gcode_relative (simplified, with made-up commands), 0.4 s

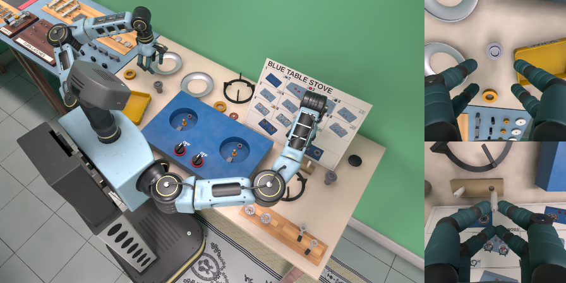R 566 -334 116, 0 0 -100, -17 99 0, 5, tips 19 -12 131, 19 10 131, -19 6 130, -19 -6 130. L 403 308 166, 0 0 -100, -95 -31 0, 45, tips 19 31 131, 19 -30 131, -19 -30 131, -19 30 131. Base. Camera -67 -586 1120, 34 40 -85, 72 -69 -3

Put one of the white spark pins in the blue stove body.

T1 G91 G1 X-32.0 Y77.1 Z29.1 A-0.2 B-0.3 C-10.4 S0.0
T1 M100 (thumb) 0.0 1.5 -1.0
T1 M100 (index) 0.0 -2.4 -1.4
T1 M100 (middle) 0.0 -3.0 -1.9
T1 M100 (ring) 0.0 3.1 -1.4
T2 G91 G1 X0.0 Y0.0 Z0.0 A0.0 B0.0 C0.0 S45.3
